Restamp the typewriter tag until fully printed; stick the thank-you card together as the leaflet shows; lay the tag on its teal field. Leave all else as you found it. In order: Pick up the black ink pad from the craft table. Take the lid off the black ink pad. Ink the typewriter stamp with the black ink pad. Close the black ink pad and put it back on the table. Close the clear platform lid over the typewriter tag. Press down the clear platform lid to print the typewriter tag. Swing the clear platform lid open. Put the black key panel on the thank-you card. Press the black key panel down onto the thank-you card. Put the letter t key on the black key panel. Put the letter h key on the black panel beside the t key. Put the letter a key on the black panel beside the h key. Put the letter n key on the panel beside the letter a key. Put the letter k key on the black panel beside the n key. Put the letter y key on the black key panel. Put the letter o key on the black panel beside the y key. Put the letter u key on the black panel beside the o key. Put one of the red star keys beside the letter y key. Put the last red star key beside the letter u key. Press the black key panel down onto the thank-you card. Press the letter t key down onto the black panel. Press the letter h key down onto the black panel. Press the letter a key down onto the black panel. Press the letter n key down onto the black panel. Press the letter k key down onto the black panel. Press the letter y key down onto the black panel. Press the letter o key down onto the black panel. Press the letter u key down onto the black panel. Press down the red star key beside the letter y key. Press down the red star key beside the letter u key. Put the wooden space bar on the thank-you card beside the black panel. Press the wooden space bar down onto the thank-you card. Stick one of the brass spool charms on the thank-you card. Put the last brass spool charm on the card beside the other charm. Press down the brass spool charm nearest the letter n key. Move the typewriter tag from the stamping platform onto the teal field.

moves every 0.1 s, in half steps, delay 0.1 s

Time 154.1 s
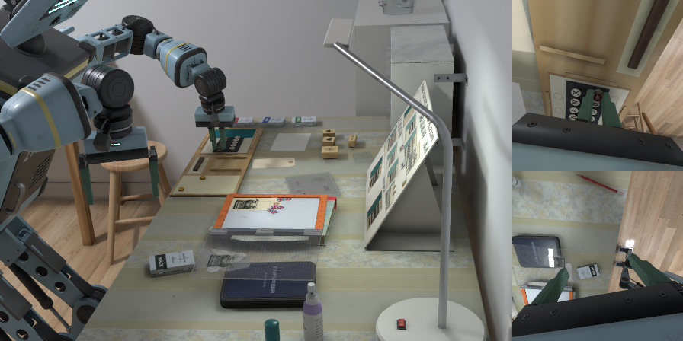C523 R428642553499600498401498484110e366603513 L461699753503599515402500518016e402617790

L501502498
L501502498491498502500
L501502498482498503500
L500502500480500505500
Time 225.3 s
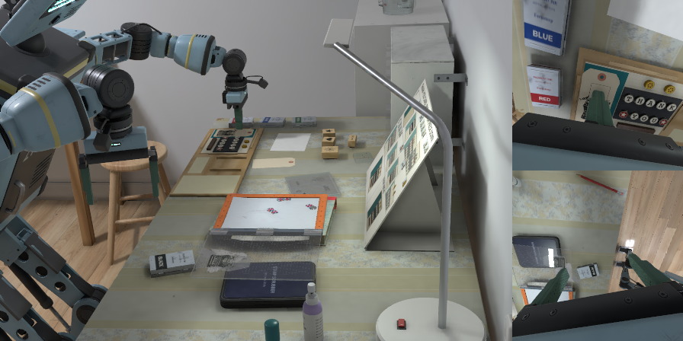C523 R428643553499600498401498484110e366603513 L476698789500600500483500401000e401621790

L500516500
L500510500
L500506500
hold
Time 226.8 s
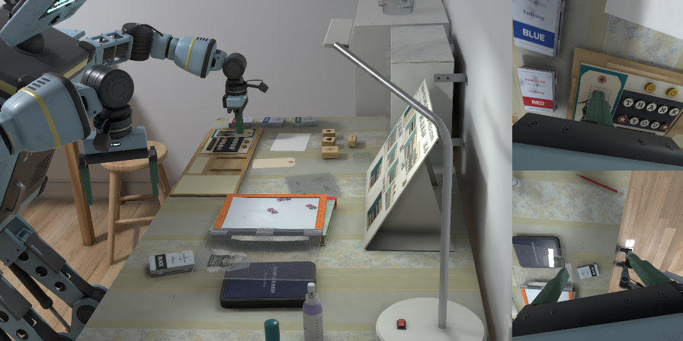C523 R428642553499600498401498484110e366603513 L476700788500600500483500401000e402622790

L499494498
L500484500
L502476501
L500472500
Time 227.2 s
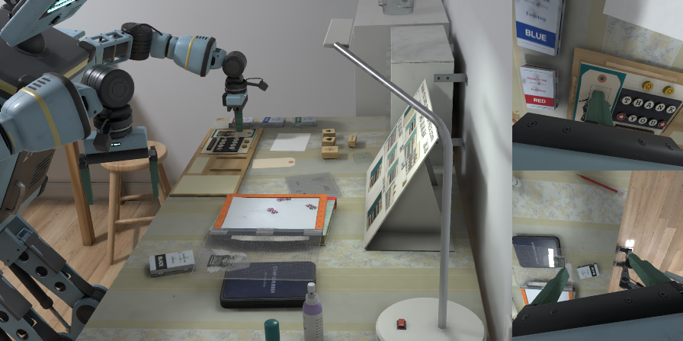C523 R428642553499600498401498484110e366603513 L476698788500600500483500401000e401622790

L500472500
L500482500
hold
hold
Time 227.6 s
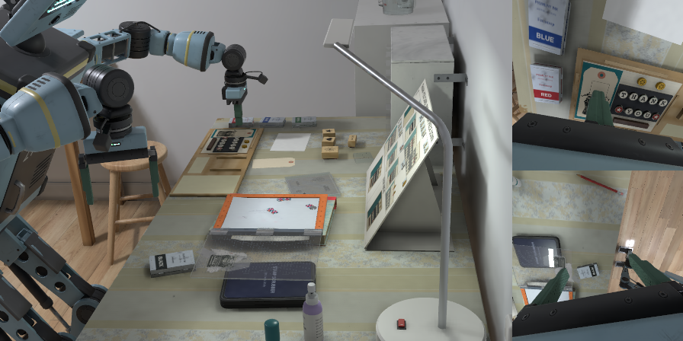C523 R428642553499600498401498484110e366603513 L476693788500600500483500401000e400620790

L500500500
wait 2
L491456502500500500540
L482414503500500500540
L476396505500500500540
L478406504500500500540
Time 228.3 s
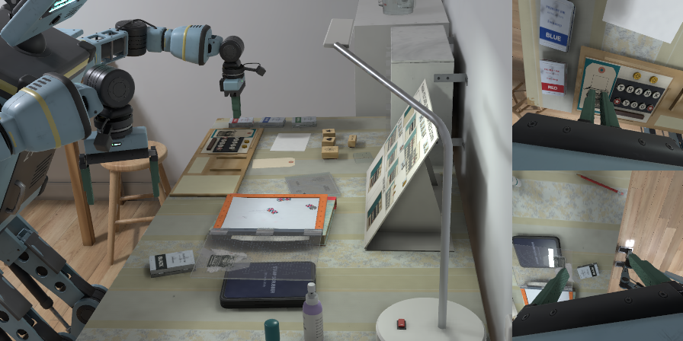C523 R428642553499600498401498484110e366603513 L474684788500600500483500401017e397619792

L487444502500500500540
L496482501499500502534
hold
hold
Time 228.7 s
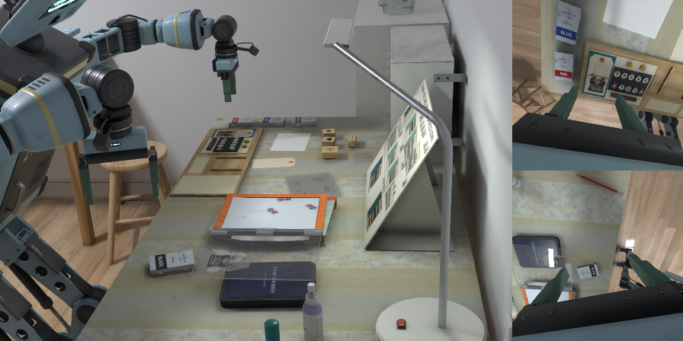C523 R428642553499600498401498484110e366603513 L471671789500600500483500401075e393617794

hold
hold
hold
hold
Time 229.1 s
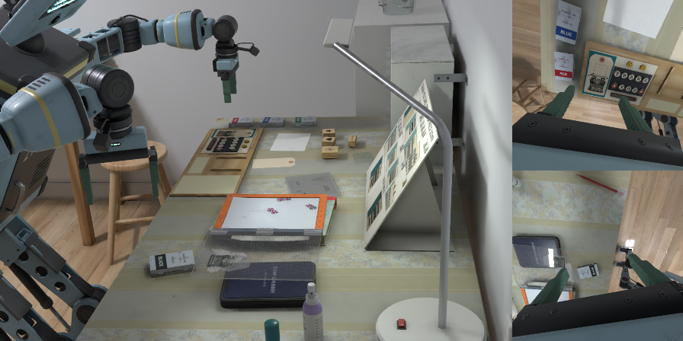C523 R428642553499600498401498484110e366603513 L471671789500600500483500401080e393617794

hold
hold
hold
hold
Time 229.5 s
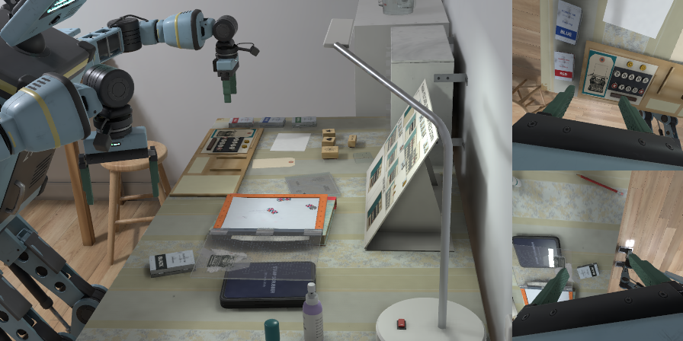C523 R428642553499600498401498484110e366603513 L471671789500600500483499401080e393617794

done
